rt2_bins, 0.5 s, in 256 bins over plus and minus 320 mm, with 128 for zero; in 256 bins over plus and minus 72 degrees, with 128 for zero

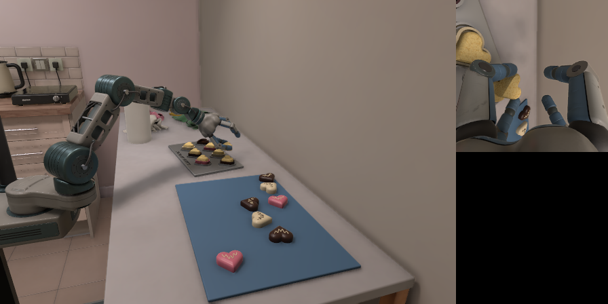R 787 158 115, 82 -5 -57, 37 -73 58, 69, tips 0 -48 157, 41 0 156, 0 40 156, -47 0 157. Base. Camera 394 -1010 517, 29 89 -35, 95 -30 1

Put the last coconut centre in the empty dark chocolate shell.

0 117 183 128 128 128 142 151 128 128 128 128 128 128 128 128 128 128 128 128 128 128 128
